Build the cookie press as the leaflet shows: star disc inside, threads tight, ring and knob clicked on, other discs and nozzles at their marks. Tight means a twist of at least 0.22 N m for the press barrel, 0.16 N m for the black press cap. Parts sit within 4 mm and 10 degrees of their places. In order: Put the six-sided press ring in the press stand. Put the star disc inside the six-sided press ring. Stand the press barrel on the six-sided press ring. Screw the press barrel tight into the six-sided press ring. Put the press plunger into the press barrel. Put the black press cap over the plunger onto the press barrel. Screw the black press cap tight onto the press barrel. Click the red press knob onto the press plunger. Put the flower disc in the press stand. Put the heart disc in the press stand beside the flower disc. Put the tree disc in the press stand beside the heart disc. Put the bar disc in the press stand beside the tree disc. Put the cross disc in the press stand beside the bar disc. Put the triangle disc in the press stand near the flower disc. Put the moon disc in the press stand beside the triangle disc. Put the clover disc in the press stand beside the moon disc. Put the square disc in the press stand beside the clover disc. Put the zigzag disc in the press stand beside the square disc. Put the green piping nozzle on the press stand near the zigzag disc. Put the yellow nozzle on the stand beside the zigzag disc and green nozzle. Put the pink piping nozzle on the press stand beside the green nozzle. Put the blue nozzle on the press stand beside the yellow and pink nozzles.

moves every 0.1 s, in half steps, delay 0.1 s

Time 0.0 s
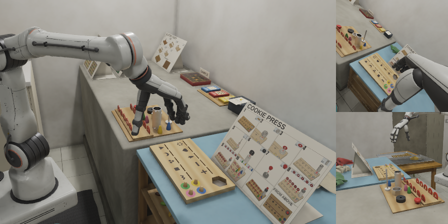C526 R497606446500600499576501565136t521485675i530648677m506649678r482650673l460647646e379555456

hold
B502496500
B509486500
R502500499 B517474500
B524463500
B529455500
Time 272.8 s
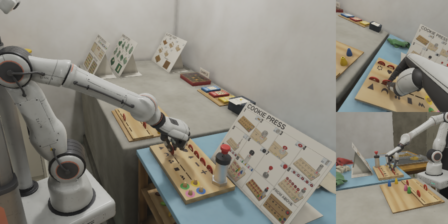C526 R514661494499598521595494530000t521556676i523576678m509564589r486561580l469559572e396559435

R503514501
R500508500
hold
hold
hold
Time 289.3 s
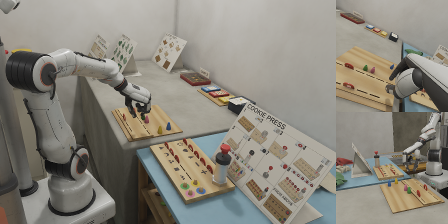C526 R469646549499598521595495530006t521547677i522586678m509562605r486557594l470555585e416557425

R438506581521500512500
R443518577520498511500
R449534567517498508500
R461542549511500506500
R477540528509500505500
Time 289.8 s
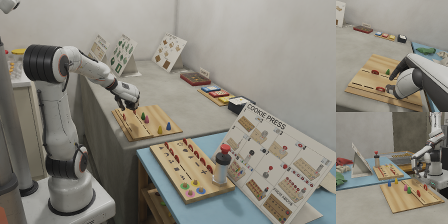C526 R453651570491593536595497530006t521547677i522586678m509562605r486557594l470555585e420555438

R490528511
R497512503
hold
R501500497
hold
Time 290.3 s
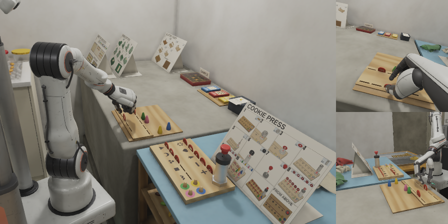C526 R451656573490592539595498530006t521547677i522586678m509562605r486557594l470555585e420555440

hold
hold
R501514497t500505500i501494500
R503530497
R503530497t500505500i501493500
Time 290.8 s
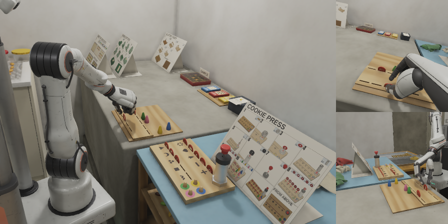C526 R451660573490592539595498530000t521550677i523582679m509562605r486557594l470555585e420555442

R502516499t500505500i501494500
R499506498t500504500i501494500
Rt500505500i501495500
Rt500500499i500497499
Rt500504499i500494498m500500499r500500499l500500499
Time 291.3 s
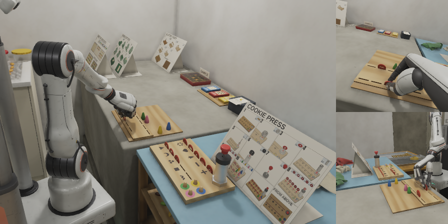C526 R451662573490591539595498530000t521555677i524576679m509562605r486557594l470555585e421555443

Rt501508497i501491496m500500496r500500496l500501497
R502496499t501511497i502490497m500500495l501500496
R502484499m500500495r500500496l501501496
R501472497m500500496r500500496l501501496
R501466497i501490496m500500496r500500496l501501496
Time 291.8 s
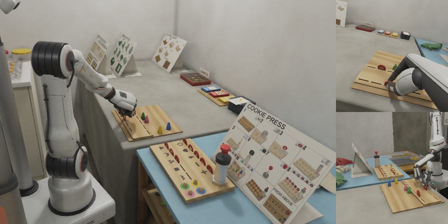C526 R451659572490591539595498530000t521556676i524574679m509562599r486557588l470556580e420555442

R500466500m500500496r500501496l500501497
R500480500t502509497m500500496r499501496l500501497
R499492498m500500496r499501496l500501497
R501498497m500500496r499501496l500501497
Rm500501496l500501497
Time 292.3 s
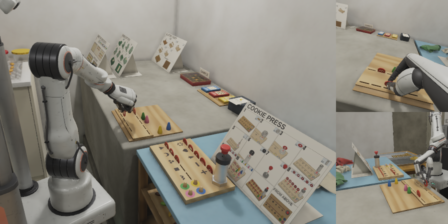C526 R451655573490592539595498530000t521556676i523575678m509562592r486558582l470558574e420555439

hold
Rm500501498r500502499l500501499
R502496499
R508482494
R521468488r499502499
R544458476
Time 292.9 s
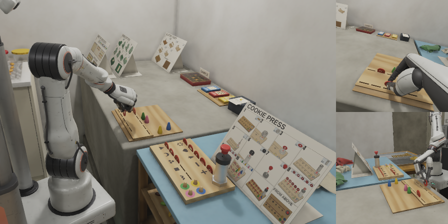C526 R452652572490591539595498530000t521556676i523575678m509564589r486560580l469559572e420555437

R566458466
R584468458
R591484454500502500500
R594494451
R594498451501504497500
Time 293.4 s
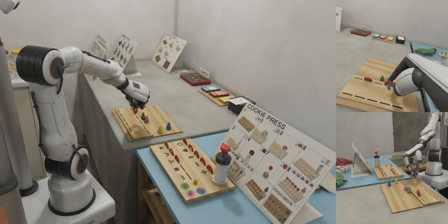C526 R473645562489591539595499530000t521556676i523575678m509564589r485561579l469560572e415556430

R594500451
R593500449
R590500442
R585500435499504498500
R577500428
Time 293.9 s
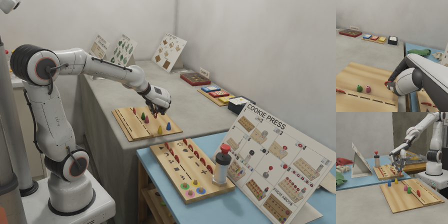C526 R498645548490591540596498528000t521556676i523575678m509564589r485561579l469560572e411556433

R571500419500504496500
R561500411
R550500407
R539500401t504509497
R532502396497504499500
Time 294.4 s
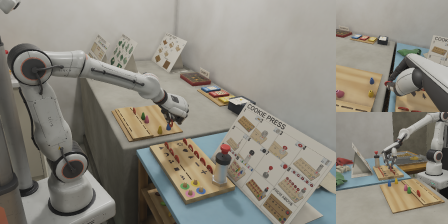C526 R515645525492591541596497526000t521556676i523575678m509564589r485561579l469560572e405557435

R524502397
R518502395497502499500
R514502395
R515504397
R515512397
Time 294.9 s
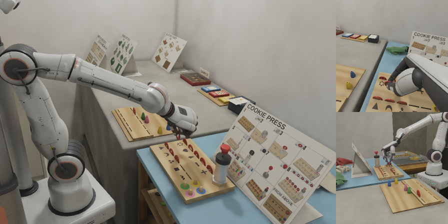C526 R521645496493591541597496524000t521556676i523575678m509564589r485561579l469560572e397558440

R514524399498502501500
R512538411
R510550425
R506548451496500502500
R502540475
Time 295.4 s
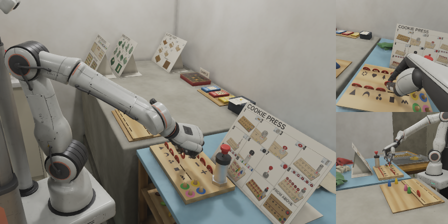C526 R525653473494591542597496523000t521556676i523575678m509564589r485561579l469560572e404556446

R499524492
hold
hold
hold
hold
